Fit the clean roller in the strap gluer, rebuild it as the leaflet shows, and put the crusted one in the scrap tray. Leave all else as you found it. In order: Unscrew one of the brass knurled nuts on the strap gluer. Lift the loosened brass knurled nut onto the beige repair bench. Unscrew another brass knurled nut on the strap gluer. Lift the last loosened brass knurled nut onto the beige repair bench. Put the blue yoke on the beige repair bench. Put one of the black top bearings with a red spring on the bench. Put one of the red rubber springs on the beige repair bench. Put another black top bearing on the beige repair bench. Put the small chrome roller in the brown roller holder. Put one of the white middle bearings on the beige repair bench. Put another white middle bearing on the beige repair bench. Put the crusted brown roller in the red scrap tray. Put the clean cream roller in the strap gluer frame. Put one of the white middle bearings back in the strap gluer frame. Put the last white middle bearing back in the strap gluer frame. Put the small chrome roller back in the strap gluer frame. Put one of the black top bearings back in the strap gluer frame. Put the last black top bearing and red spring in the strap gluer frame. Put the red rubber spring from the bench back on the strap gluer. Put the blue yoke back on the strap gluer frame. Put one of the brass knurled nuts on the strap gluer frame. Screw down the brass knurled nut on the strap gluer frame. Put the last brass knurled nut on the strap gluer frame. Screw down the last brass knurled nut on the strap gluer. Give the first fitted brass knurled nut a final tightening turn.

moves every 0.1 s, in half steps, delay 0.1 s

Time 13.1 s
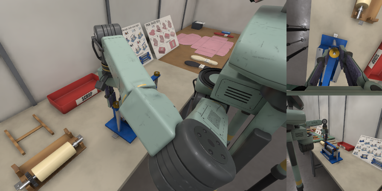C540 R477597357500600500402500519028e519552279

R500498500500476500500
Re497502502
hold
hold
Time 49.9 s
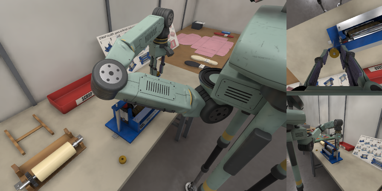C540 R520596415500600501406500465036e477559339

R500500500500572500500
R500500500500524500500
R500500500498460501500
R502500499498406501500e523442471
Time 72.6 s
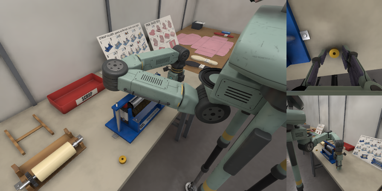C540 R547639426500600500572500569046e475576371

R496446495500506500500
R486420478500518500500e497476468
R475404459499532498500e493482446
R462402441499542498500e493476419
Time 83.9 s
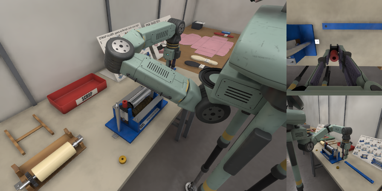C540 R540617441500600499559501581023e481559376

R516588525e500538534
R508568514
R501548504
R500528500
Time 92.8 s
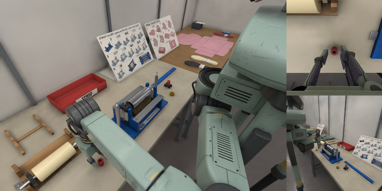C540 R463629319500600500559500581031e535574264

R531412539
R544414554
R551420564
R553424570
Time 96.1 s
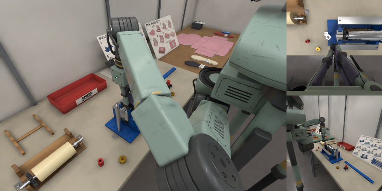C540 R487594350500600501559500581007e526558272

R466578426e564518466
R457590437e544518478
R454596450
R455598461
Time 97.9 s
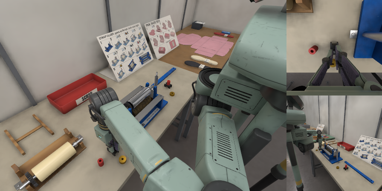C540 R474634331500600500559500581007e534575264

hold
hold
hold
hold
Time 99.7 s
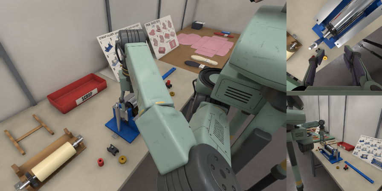C540 R494597361499600499600501507058e517559277

R519484612502588499500
R514508608502580499500
R508532586502562499500
R504544554502542499500
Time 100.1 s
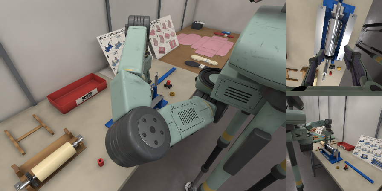C540 R498598383500600499587500450058e495559296

R503550525502524499500
R501552509
R500550500
R500546500
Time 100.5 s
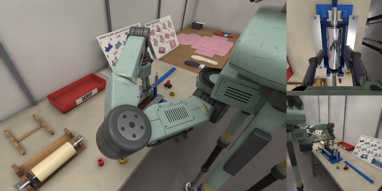C540 R498609386500600500581500441058e491565298

R500540500
R500524500
R500508500500502500472
hold
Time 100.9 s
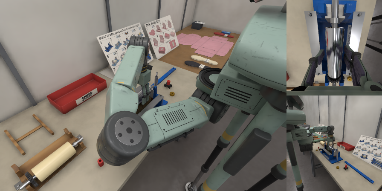C540 R498615386500600500581500441058e491568297

hold
hold
hold
hold
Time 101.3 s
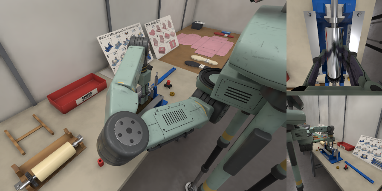C540 R498615386500600500580500441043e491568297

hold
hold
hold
hold
R500476500
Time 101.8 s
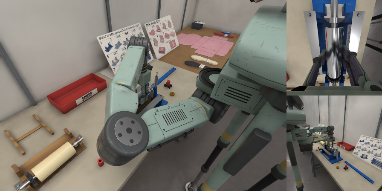C540 R498615386500600500580500441043e491568297

R497450500
R494426499
R489418498
R461428491e521454495
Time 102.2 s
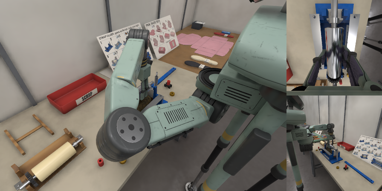C540 R497604386500600500581500441043e492563298

R431444483e530454483
R412466470e520484483
R403484462e513504481
R406500455e522494476
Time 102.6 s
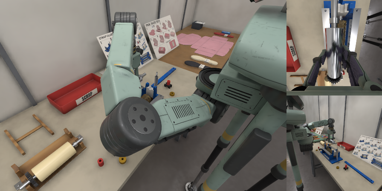C540 R482594381501600500580499441043e496558295

R407508447e522494476
R409512443e514510478
R412518440e506524481
R414522439e511508485
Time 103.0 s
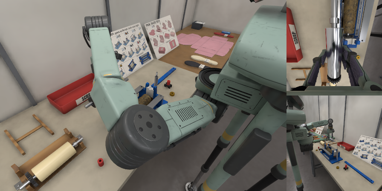C540 R462597370501600500580499441043e499561291

R415522438e515494487
R417520437e509500491
R417522434e500516493
R419526436e493520497
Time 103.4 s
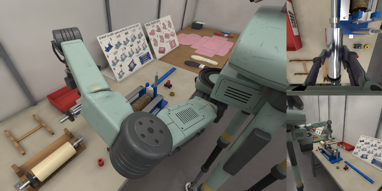C540 R443602356501600500580499441043e500562289

R418526438
R418526438
R419530440
R419534443
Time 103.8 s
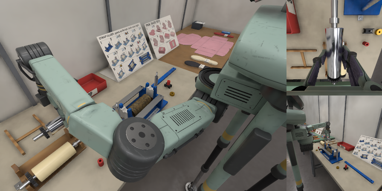C540 R425609341501600500580499441043e496567291

R421538449
R432550458
R448558469
R470558482500500503500
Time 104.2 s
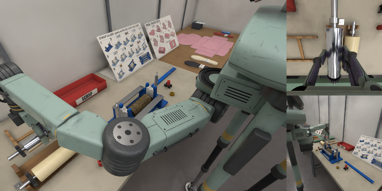C540 R409620331501600500581499441043e490573296

R489550495
R498544501
R500536503
R500522500
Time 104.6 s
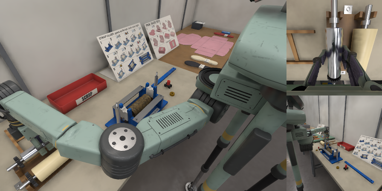C540 R407632329500600500581500441043e490579295

hold
R500498503
hold
hold
R500496500
hold
hold
hold
R500494500
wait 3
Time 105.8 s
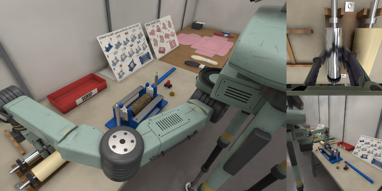C540 R407634329500600500581500441043e490579295

R500500500500500500517
hold
hold
hold
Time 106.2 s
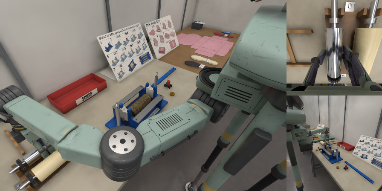C540 R407633329500600500581500441058e490579295

hold
hold
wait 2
R501478502
R502454503500498500470
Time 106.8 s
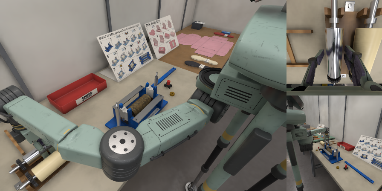C540 R407630329500600500581500441060e490578295

R504434505500496500500
R511426505500492500500
R535420517500484500500
R561422530500474500500
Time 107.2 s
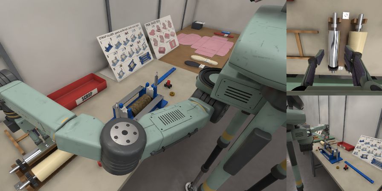C540 R410616331500600500585500447060e492570295

R583430539500466500500
R595442542500464497500
R603450546500462497500
R605456550500458497500
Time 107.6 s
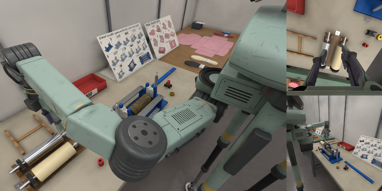C540 R430603341499600500596501471034e501561288

R605458550500454497500
R608458550500450497500
R606462551503444498500e536464489
R606464551503436498500e523484491
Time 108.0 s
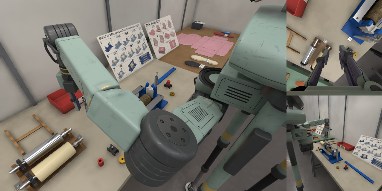C540 R453594352499600500600501509030e510552284

R609470552500426497500e513494493
R608480550500418497500e508496497
R595504545500420497500e500504497
R581528537502426496500e495514496
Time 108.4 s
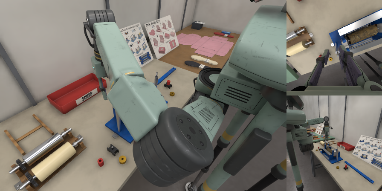C540 R476590362499600499579502562030e513551283

R552544524503446498500e498514494
R523550511502472499500
R508552504500488497500
R501552502
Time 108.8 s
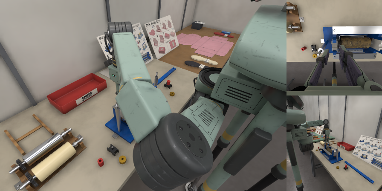C540 R483600366500600500559501581030e513554282

R500552500
R500552500
R500546500
R501538502
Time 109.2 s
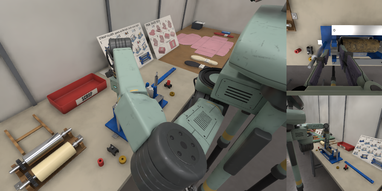C540 R483613366500600500559500581030e511558281

R500524500
R500508500501500502486
hold
R500500500
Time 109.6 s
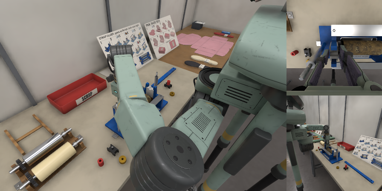C540 R483615366500600500559500581024e511560280

hold
hold
hold
hold
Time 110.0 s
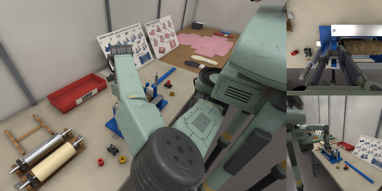C540 R483615366500600500559500581024e511560280

R500500500500500500490
hold
hold
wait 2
R500478500
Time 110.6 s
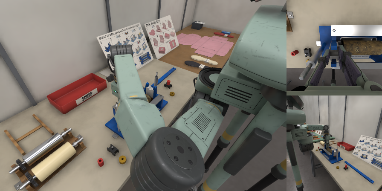C540 R483615366500600500559500581023e511560280

R500454500
R500438500
R500428500
R500424497
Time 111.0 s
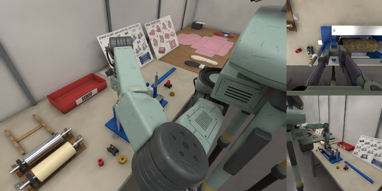C540 R483604366499600500559500581023e513555281

R506424491
R519432469
R526446444
R515474425
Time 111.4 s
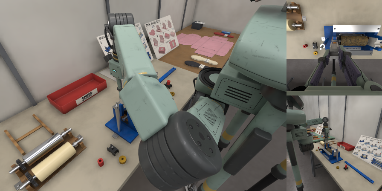C540 R486588361499600500559500581023e520551278

R494508420
R464542427e547522469
R441566436e531522478
R428576456e496536488
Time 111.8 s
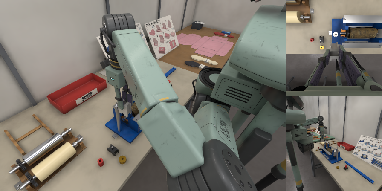C540 R480594343500600500559499581023e528558271

R421586473
R423594489
R432594502
R449594508
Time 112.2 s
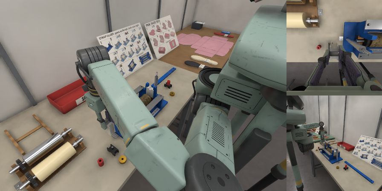C540 R466611340501600500559499581023e521568271

R469586508
R485568506
R494548505
R500526503
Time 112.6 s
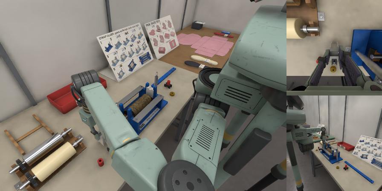C540 R460628341500600500559500581023e518574272

R501510502
hold
hold
R500502500500500500514
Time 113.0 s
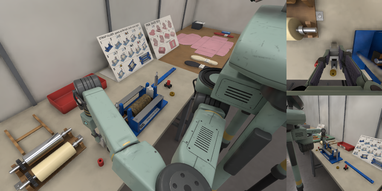C540 R460630341500600500559500581023e518575272

hold
hold
hold
hold
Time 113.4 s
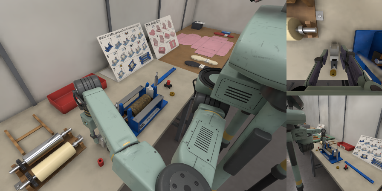C540 R460630341499600500559500581038e518575272

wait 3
R498476501500500500492
R499448506
R500426527
R500416554
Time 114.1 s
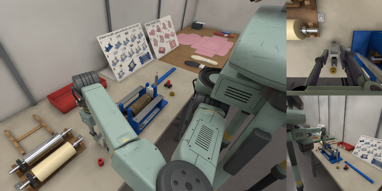C540 R460622342499600500559500581030e516570274

R516418577
R537426592
R557436592
R570442590
